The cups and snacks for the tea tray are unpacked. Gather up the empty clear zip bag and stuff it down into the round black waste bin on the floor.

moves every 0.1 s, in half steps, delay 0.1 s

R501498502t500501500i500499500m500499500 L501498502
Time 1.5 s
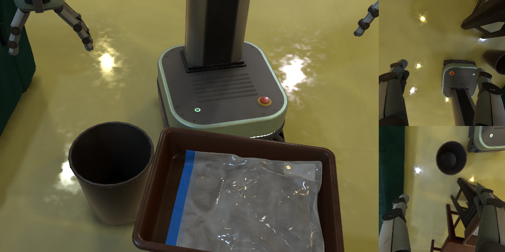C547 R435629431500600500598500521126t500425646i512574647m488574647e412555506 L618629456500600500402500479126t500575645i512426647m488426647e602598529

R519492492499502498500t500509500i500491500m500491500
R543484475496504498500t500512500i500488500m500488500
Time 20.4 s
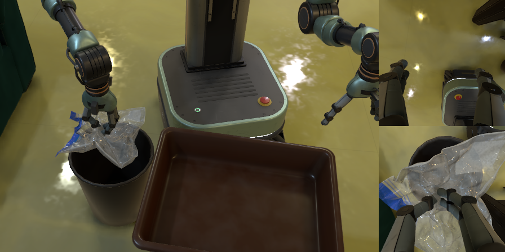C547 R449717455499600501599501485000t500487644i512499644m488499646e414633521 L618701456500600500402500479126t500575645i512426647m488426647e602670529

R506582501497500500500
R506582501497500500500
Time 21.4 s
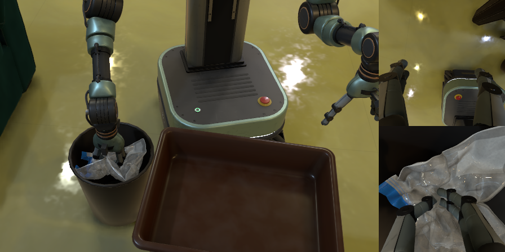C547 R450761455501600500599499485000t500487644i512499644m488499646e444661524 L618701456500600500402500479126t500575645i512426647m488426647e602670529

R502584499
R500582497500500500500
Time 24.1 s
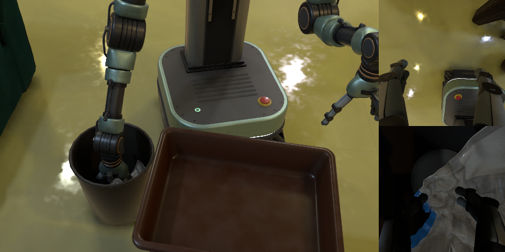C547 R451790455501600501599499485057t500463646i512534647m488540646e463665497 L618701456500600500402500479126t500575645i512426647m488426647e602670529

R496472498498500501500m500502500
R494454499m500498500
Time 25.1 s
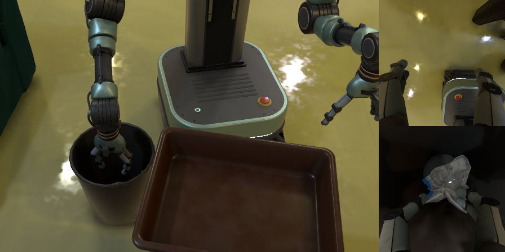C547 R451757455499600499599501485055t500464645i512535647m488536647e444661525 L618701456500600500402500479126t500575645i512426647m488426647e602670529

R500388500
R500390500
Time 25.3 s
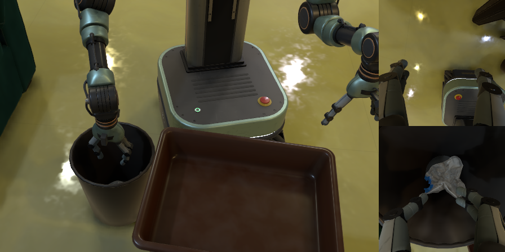C547 R451746455499600499599501485055t500464645i512535647m488536647e437657528 L618701456500600500402500479126t500575645i512426647m488426647e602670529

R500390500
R502404499502500499500
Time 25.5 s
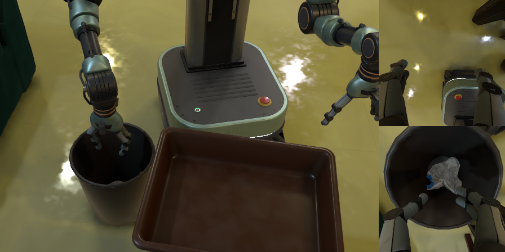C547 R451734455499600499599500485055t500464645i512535647m488536647e429650528 L618701456500600500402500479126t500575645i512426647m488426647e602670529

R502416499504500499500
R501444502
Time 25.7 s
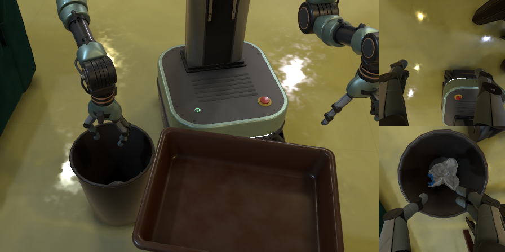C547 R451724455500600499599500485055t500464645i512535647m488536647e421642525 L618701456500600500402500479126t500575645i512426647m488426647e602670529

R500472500
hold
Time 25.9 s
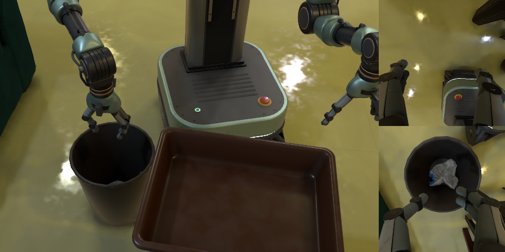C547 R451718455499600501599501485055t500464645i512535647m488536647e416636522 L618701456500600500402500479126t500575645i512426647m488426647e602670529

hold
hold
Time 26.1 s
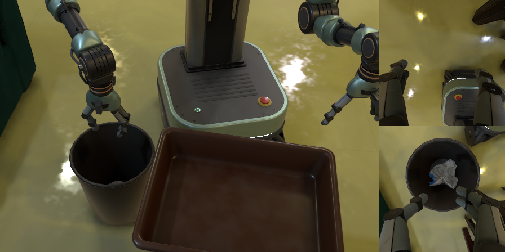C547 R451717455500600501599501485055t500464645i512535647m488536647e416635522 L618701456500600500402500479126t500575645i512426647m488426647e602670529

hold
hold
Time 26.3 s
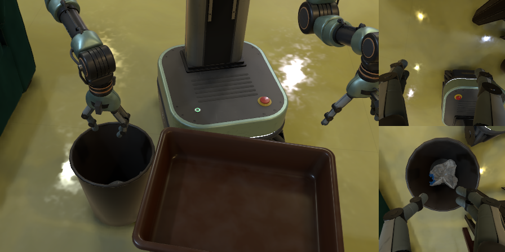C547 R451717455500600501599500485055t500464645i512535647m488536647e416635522 L618701456500600500402500479126t500575645i512426647m488426647e602670529

hold
hold
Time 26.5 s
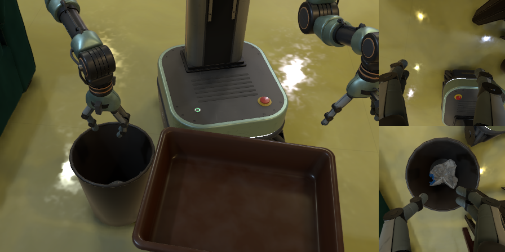C547 R451717455500600501599500485055t500464645i512535647m488536647e416635522 L618701456500600500402500479126t500575645i512426647m488426647e602670529

hold
hold
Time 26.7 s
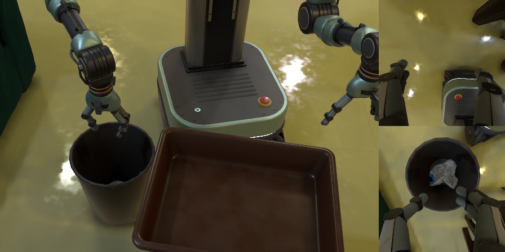C547 R451717455500600501599500485055t500464645i512535647m488536647e416635522 L618701456500600500402500479126t500575645i512426647m488426647e602670529

done
